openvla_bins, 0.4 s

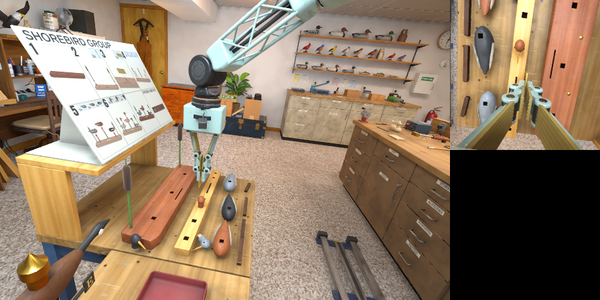R -80 85 765, -9 93 37, -98 -14 12, 2. Camera 1254, 9 -92 -37

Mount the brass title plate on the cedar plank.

83 135 97 128 127 128 0
